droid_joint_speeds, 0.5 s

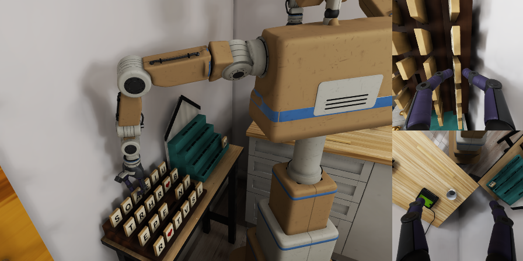R joints 126 3 -107 79 -84 38 73, 397 -101 1304, 0 0 -100, 0 100 0, 126, tips 0 -74 146, 0 74 147. L joints 38 94 -111 87 -12 1 -41, 100 661 926, 8 10 -99, 61 78 13, 18, tips 0 18 146, 0 -17 146. Torso joints 714. Base. Camera -705 515 1646, 85 -12 -51, -18 -98 -6

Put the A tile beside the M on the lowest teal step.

[0.00, 0.00, 0.00, 0.00, 0.00, 0.00, 0.00, 0.00, 0.000, 0.000, 0.000, 0.000, 0.000, 0.000, 0.00, 0.00, 0.00, 0.00, 0.00, 0.00, 0.00, 1.00, 0.000, -0.009, 0.000, 0.000, 0.009, 0.000, 0.000, 0.000, 0.000, 0.000]
